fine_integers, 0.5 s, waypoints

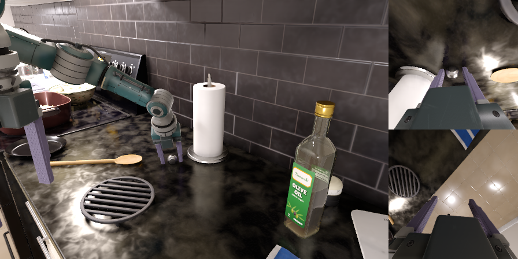R 294 23 231, 0 0 -100, 0 -100 0, 80. L 364 501 20, 0 38 -92, -97 -23 -10, 45. Camera 555 -212 436, -15 91 -39, 99 16 0
29432,2264,23062,31416,4,1,8000,36411,50064,2026,-22234,17163,3401,4500

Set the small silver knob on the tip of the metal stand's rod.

29429,2256,23034,31420,5,-2,8000,36467,50046,2080,-22231,17157,3395,2100
